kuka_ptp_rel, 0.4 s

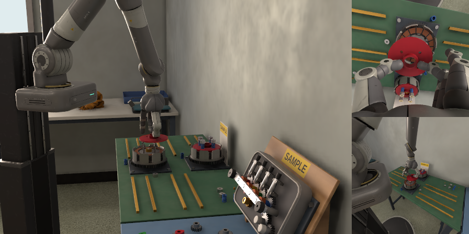R joints 5 36 39 133 -62 32 -53, 391 192 147, 1 0 -100, -55 83 -1, 33, tips 0 -29 159, 30 95 176, 0 27 161, -30 102 174. Torso joints 930. Base. Camera 1012 -1365 594, -31 93 -22, 95 32 -1

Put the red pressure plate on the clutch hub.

PTP_REL {A1 -4.00, A2 -0.44, A3 -2.79, A4 2.46, A5 -1.06, A6 -3.45, A7 10.86}
GRIP(18.3)
